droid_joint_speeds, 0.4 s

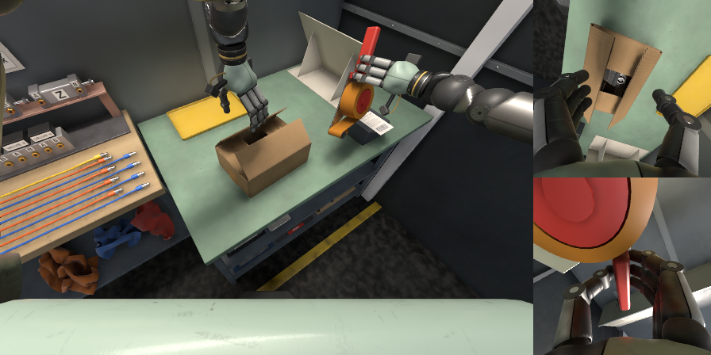R joints 96 68 -111 94 6 11 24, 742 -286 297, 79 59 -17, -49 77 41, 16, tips 0 -17 144, 23 16 146, 0 16 146, -23 16 146. L joints 122 9 -122 77 -71 39 30, 596 68 246, -3 -2 -100, 58 81 -3, 92, tips 0 56 145, 23 -54 146, 0 -54 146, -23 -54 147. Torso joints 708. Base. Head 0 55. Camera 126 0 623, 57 0 -82, 0 -100 0

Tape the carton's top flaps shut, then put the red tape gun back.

[0.00, 0.01, 0.00, 0.00, 0.00, 0.00, 0.00, 0.99, 0.000, 0.000, 0.000, 0.000, 0.000, 0.000, 0.000, 0.000, 0.000, 0.000, 0.000, 0.000, 0.00, 0.00, 0.00, 0.01, 0.00, 0.00, 0.00, 0.27, 0.000, 0.000, 0.000, 0.000, 0.000, 0.000, 0.000, 0.000, 0.000, 0.000, 0.000, 0.000, 0.000, -0.030, 0.128, -0.236, 0.00, 0.00]
